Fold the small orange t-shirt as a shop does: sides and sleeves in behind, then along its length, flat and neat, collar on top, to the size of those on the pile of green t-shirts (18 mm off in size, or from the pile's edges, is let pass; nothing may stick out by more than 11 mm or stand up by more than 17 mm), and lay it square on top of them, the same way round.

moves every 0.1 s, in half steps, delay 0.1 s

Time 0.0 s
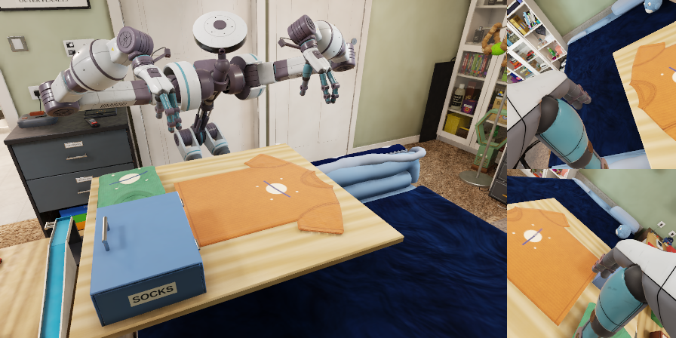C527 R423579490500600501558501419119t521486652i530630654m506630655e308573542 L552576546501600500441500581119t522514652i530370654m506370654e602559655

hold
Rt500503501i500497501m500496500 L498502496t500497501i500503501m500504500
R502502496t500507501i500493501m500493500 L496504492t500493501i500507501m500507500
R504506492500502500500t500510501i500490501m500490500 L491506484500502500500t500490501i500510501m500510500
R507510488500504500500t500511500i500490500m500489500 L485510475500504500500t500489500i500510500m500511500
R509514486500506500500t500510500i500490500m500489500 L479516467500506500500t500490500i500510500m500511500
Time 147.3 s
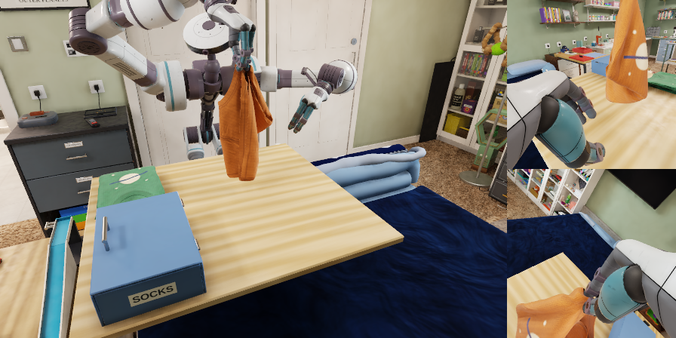C527 R486539488505600493568491427000t520546654i529563655m506560654e355517533 L530600526447584489513522597045t522475653i530410654m506409654e607586659

R502504510502466500500 L513500471493526488500
R502504508502466500500 L515502471493524488500
R504504508500464498500 L515502471493524488500
R504504510500464500500 L513500473493526486500
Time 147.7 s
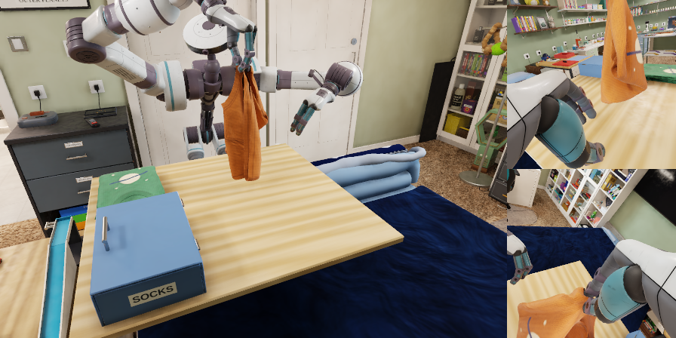C527 R487539490507600495584491447000t520546654i529562655m506560654e353524529 L534600520453588493533525591045t522475653i530410654m506409654e607588650

R502502508502466500500 L513500473493526486500e492500450
R504504508502466500500 L513502473493526486500e492498454
R504506508502466500500 L513502473493524488500e490498450
R504504508502466500500 L513502473493524488500
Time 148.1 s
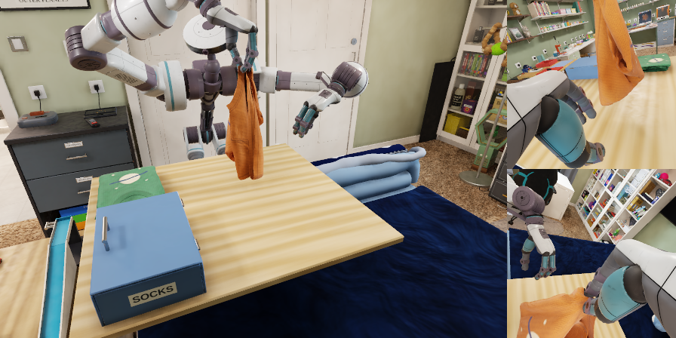C527 R487540493508600496595491470000t520546654i529562655m506559654e354529526 L537600515462592496553525581045t522475653i530410654m506409654e605589640

R504504510500464500500 L513502473493524486500
R504502510500464500500 L513500473493526486500
R504504510502466500500 L513502473493526488500
R504504508502466500500e527526481 L513502473493524488500
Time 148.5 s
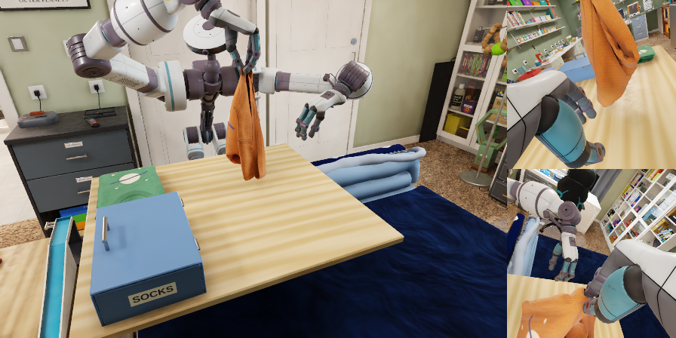C527 R488541495509600499599491496000t520546654i529562655m506559654e358535522 L540601509470595497569523569045t522475653i530410654m506409654e602589629

R504506508500466502500e529522483 L513502473493524486500
R504504508500468502500e526506491 L511500474493524486500
R504502508500474502500e511466513 L511500478492520490500
R500500504500484500500e499452522 L509500482494516492500
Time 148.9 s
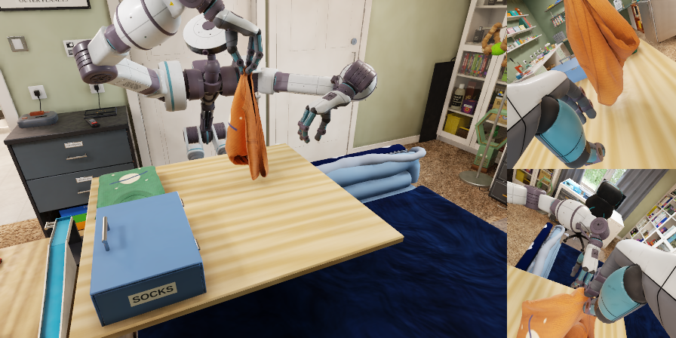C527 R489542497509600501598491520000t520546654i529562655m506560654e363538519 L543601503478598497582520553045t522475653i530410654m506409654e599589619

R498496504500492500500 L507498488496512492500
Re498490506 L502500492498508494500
R498500498
R500500498
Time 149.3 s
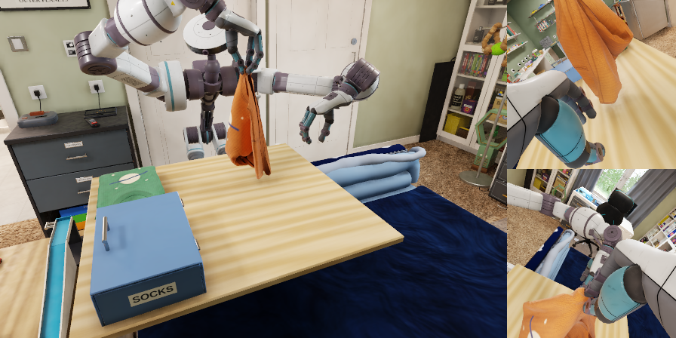C527 R489542497509600502596491528000t520546654i529562655m506560654e363532522 L545601500483598496588517545045t522475653i530410654m506409654e597588614

hold
hold
hold
hold
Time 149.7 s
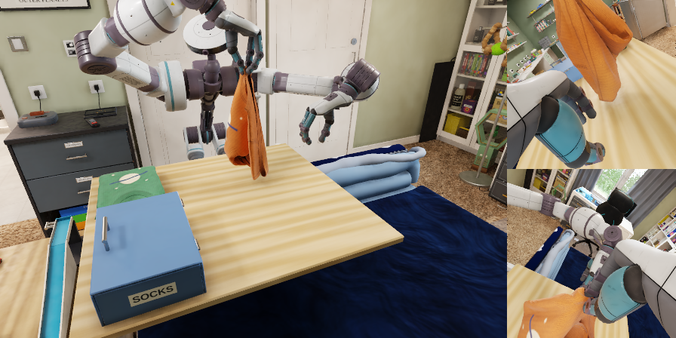C527 R489542497509600502596491528000t520546654i529562655m506560654e363532522 L545601500483598496588517545045t522475653i530410654m506409654e597588614

hold
hold
hold
R500502500500498500500
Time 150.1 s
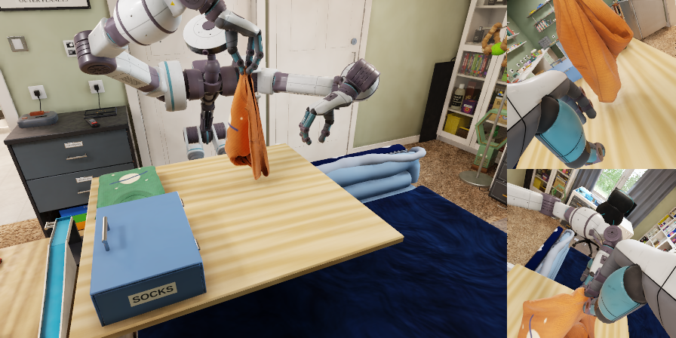C527 R489542497509600502596491528000t520546654i529562655m506560654e363532522 L545601500483598496588517545045t522475653i530410654m506409654e597588614

R498508500
R498518500500496500500
R496524500500494500500
R494530500502492500500
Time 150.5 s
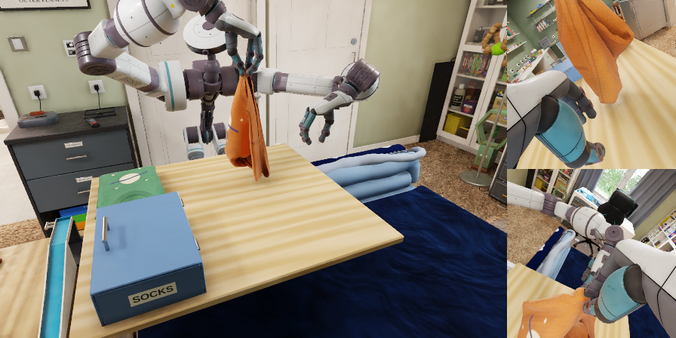C527 R488544497509600502595491529000t520546654i529562655m506560654e362533522 L545601500483598496588517545045t522475653i530410654m506409654e597588614

R490534498502492500500
R484536493500492500500
R476534489500494500500
R465532486502496498500
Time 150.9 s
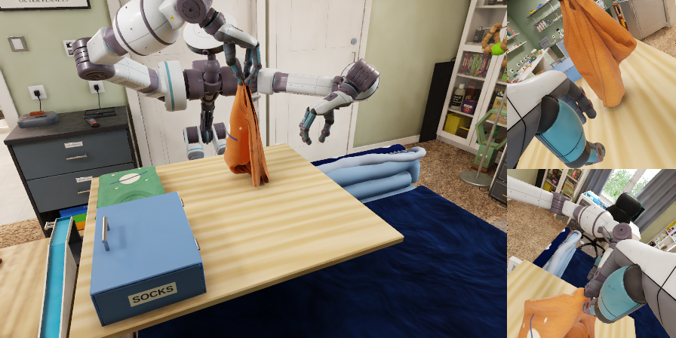C527 R486551497509600503593491535000t520546654i529562655m506560654e360537520 L545602500483598496588517545045t522475653i530410654m506409654e597588614

R455530482502498498500
R451530480
R455532482500498498500
R463536484
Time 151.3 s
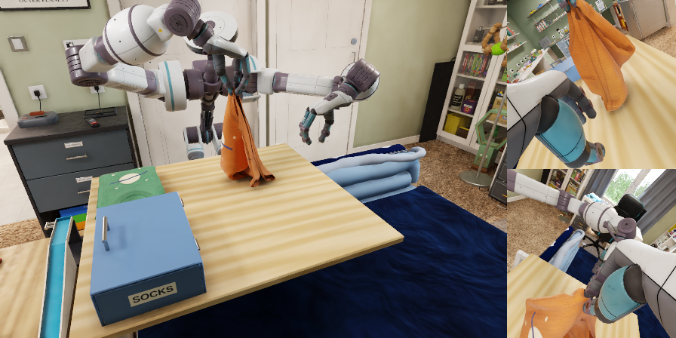C527 R478557493510599504593489536000t520546654i529562655m506560654e353542520 L545601500483598496588517545045t522475653i530410654m506409654e597588614

R467540486
R468542489502500500500
R469544487502500498500
R471546487
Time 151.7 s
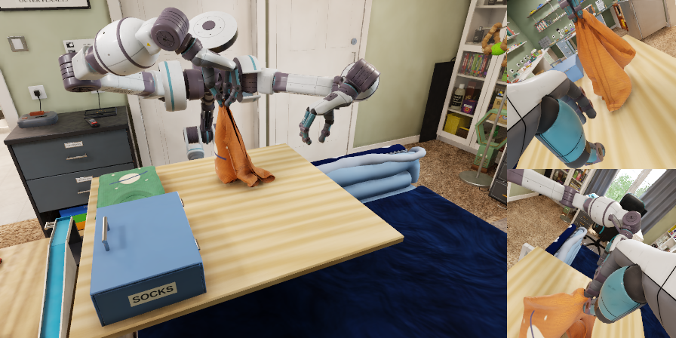C527 R470566490511599504592488537000t520546654i529562655m506560654e345548521 L545601500483598496588517545045t522475653i530410654m506409654e597588614

R470546489
R470546489502500498500e470538503
R470548489
R470548489500500498500
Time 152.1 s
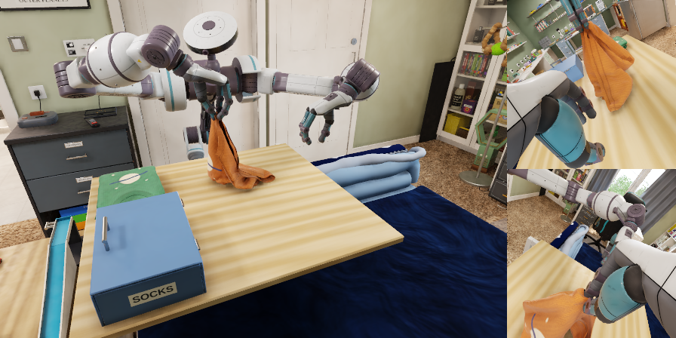C527 R464575488512599505592487537000t520546654i529562655m506560654e339554522 L545601500483598496588517545045t522475653i530410654m506409654e597588614

R472546489500500498500
R472546489
R470546489502500498500
R470546489
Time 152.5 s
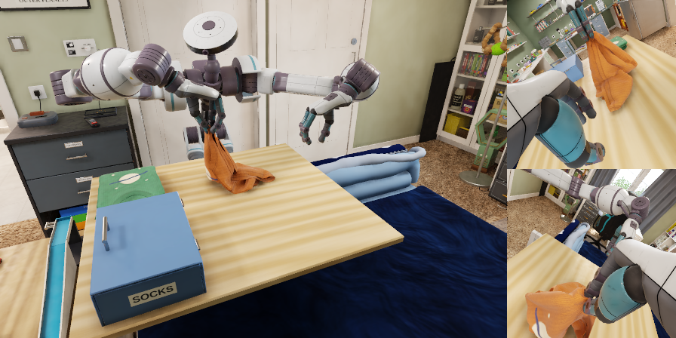C527 R458585485514599506592485537000t520546654i529562655m506560654e333560523 L545601500483598496588517545045t522475653i530410654m506409654e597588614

R472546489
R476542489500500498500
R476538489
R480534491
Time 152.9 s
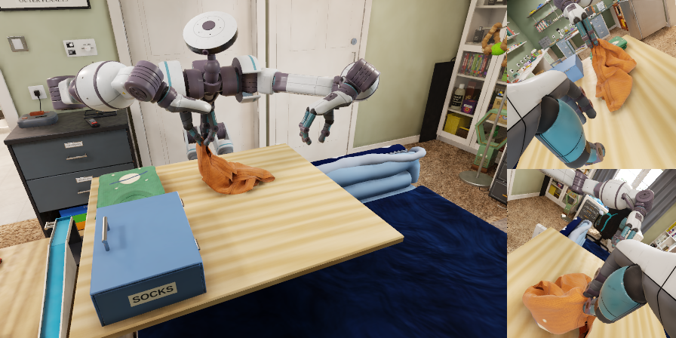C527 R452595483515599506592483537000t520546654i529562655m506560654e328565525 L545601500483598496588517545045t522475653i530410654m506409654e597588614

R484528493
R488518495
R492512498
hold
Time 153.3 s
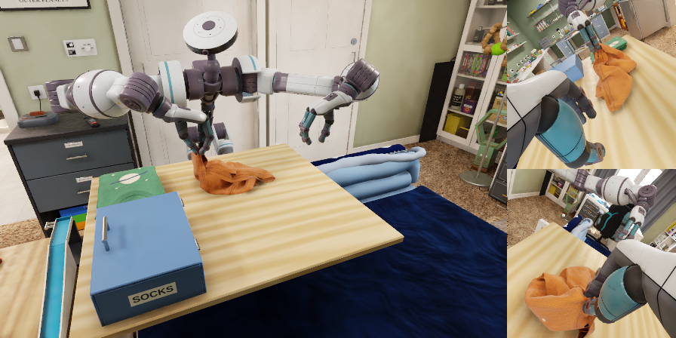C527 R449601481516599506592483537000t520546654i529562655m506560654e326568526 L545601500483598496588517545045t522475653i530410654m506409654e597588614

hold
R502500500500500498500
hold
hold
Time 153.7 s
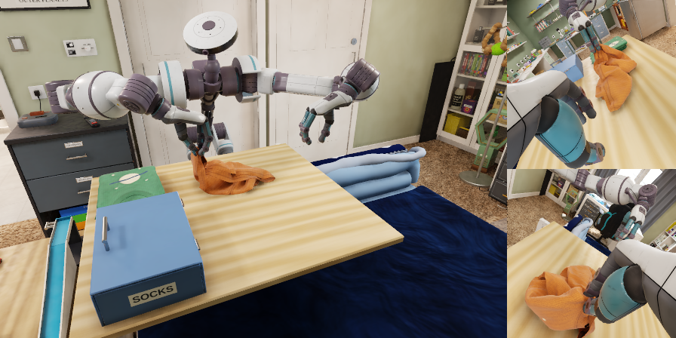C527 R449602481516598506591483537000t520546654i529562655m506560654e325568526 L545601500483598496588517545045t522475653i530410654m506409654e597588614

hold
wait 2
R494506498
R486514495
R476522493502500498500
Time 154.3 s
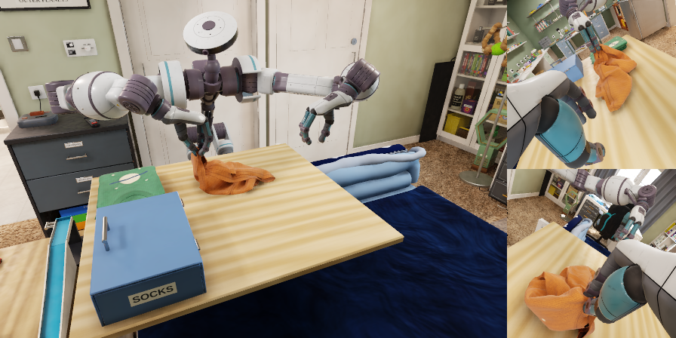C527 R448602481517598506591482537000t520546654i529562655m506560654e325568526 L545601500483598496588517545045t522475653i530410654m506409654e597588614

R470528491502500496500e486526505
R469530487502500496500
R469532487
R468532489502500498500
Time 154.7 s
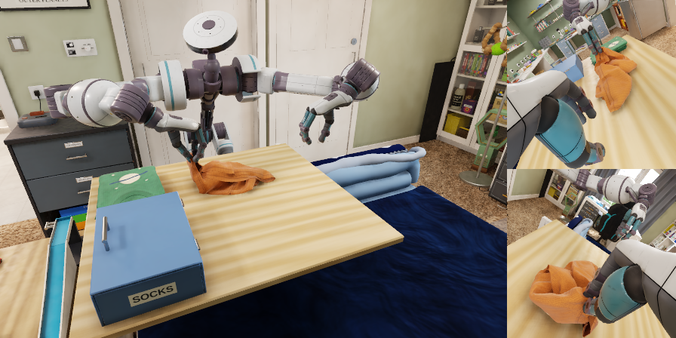C527 R443607479519598508591480536000t520546654i529562655m506560654e321573528 L545601500483598496588517545045t522475653i530410654m506409654e597588614

R468530489502500496500
R468530489
R470530489502500498500
R476524491500500498500
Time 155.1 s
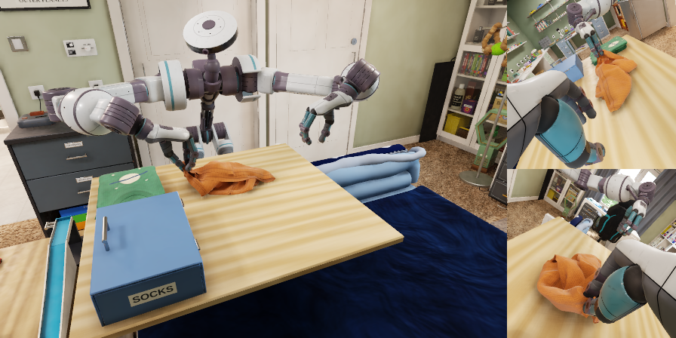C527 R436614477521597509590477536000t520546654i529562655m506559654e318576530 L545602500483598496588517545045t522475653i530410654m506409654e597588614

R484518493500500498500
R492510498
hold
R500500500
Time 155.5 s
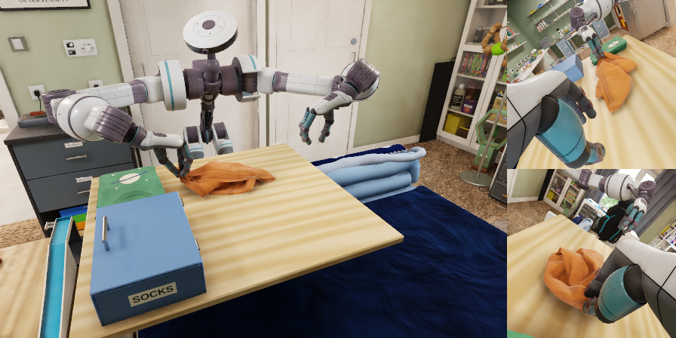C527 R433618475522597509590476536000t520546654i529562655m506559654e316578532 L545601500483598496588517545045t522475653i530410654m506409654e597588614

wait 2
Rt504527490i500483493m501496497
Rt503509496i501500499m500509500
Rt501488499i499518501m500525502
Rt500480500i499525501m500527501
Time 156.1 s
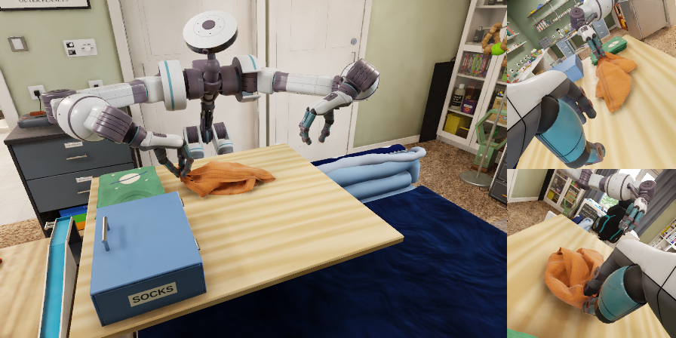C527 R433618475522597509590476536000t521547653i532564655m506565653e316578532 L545601500483598496588517545045t522475653i530410654m506409654e597588614

Rt501476501i498525499m500520500
Rt500488501i499514499
Rt500497500i499505499
hold
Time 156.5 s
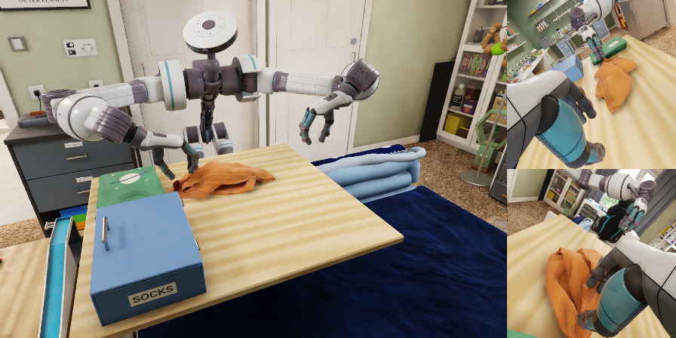C527 R433618475522597509590476536044t521525653i530590655m506589654e316578531 L545601500483598496588517545045t522475653i530410654m506409654e597588614

Ri500499500
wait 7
R500490500
R502478500500500502500
R504462500498500504500
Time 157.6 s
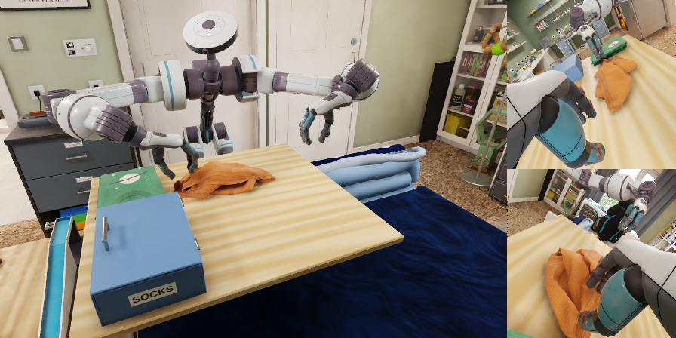C527 R433616475522597509590476536043t521526653i530589655m506590654e316578532 L545602500483598496588517545045t522475653i530410654m506409654e597588614

R506452502496500508500
R510452502496498508500
R516462505498498508500
R530474507498498508500e525484485
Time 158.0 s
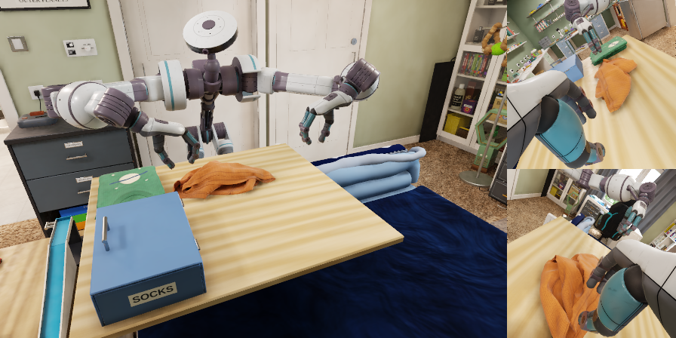C527 R434607476517598507591481537043t521526653i530589655m506590654e318573530 L545601500483598496588517545045t522475653i530410654m506409654e597588614

R548480512496498508500e533484479
R565486517496498508500e541482476
R575490521498498508500e549478472
R579490522498498508500e555476470
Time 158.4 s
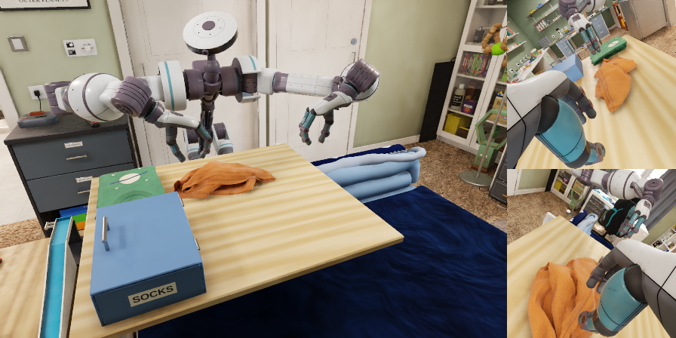C527 R445604478511599505591488539043t521526653i530589655m506590654e324569526 L545602500483599496588517545045t522475653i530410654m506409654e597588614

R579494522496498508500e555482472
R573500519496496506500 L500500500
R567506517498494504500
R563510515498496504500
